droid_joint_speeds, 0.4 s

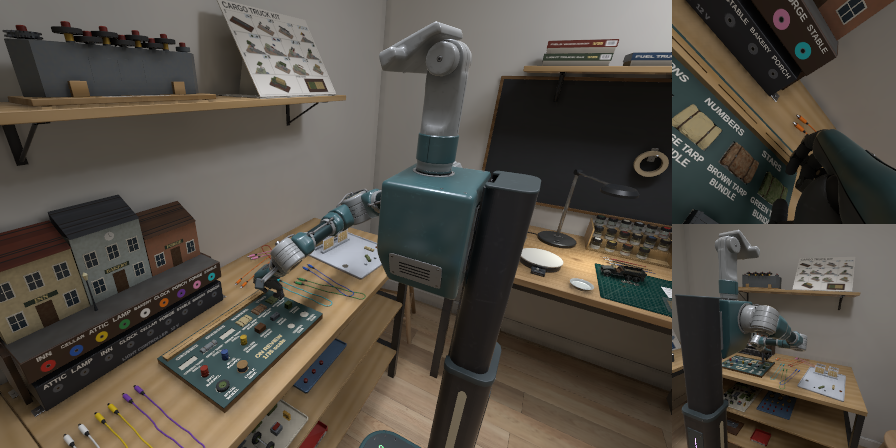R joints 62 20 -94 102 23 -93 83, 499 19 49, -1 -24 -97, 100 -2 0, 16, tips 17 25 106, 17 69 107, 6 43 73, -10 40 65, -21 39 59. Torso joints 745. Base. Camera -118 651 680, 48 -78 -40, -85 -53 2

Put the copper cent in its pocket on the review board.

[-0.01, 0.75, -0.05, 0.51, -0.08, 0.31, -0.02, 0.87, 0.000, 0.003, 0.001, 0.000, -0.006, -0.002, 0.000, 0.000, 0.000, 0.000, 0.000, 0.000, 0.000, 0.000, 0.000, 0.000, 0.000, 0.000, 0.000]
